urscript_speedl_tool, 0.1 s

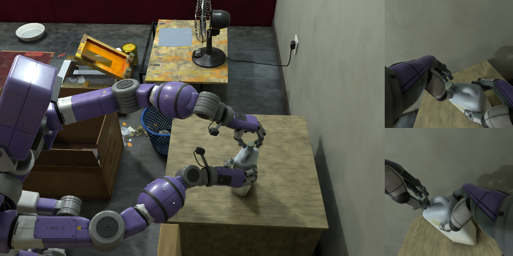R 159 1009 804, 48 42 77, 85 0 -53, 54, tips 16 11 124, 22 80 125, 5 80 125, -12 81 122. L 180 944 838, 23 97 -4, -97 23 -11, 26, tips 10 -25 123, 24 -67 125, 6 -66 124, -10 -42 56. Camera 1660, -1 72 70, 100 1 0

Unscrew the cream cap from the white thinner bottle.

speedl(in_tool([0.000, 0.001, -0.001, 0.00, 0.00, 0.00]), a=5) # right
rq_move(151) # right
set_thumb([0.000, 0.000, 0.000]) # right
set_index([0.000, 0.000, 0.000]) # right
set_middle([0.000, 0.000, 0.000]) # right
set_ring([0.000, 0.000, 0.000]) # right
speedl(in_tool([-0.005, -0.001, -0.001, 0.03, -0.02, 1.60]), a=5) # left
rq_move(178) # left
set_thumb([0.028, 0.011, 0.003]) # left
set_index([0.000, -0.018, 0.000]) # left
set_middle([0.000, -0.017, 0.010]) # left
set_ring([0.000, 0.000, 0.020]) # left
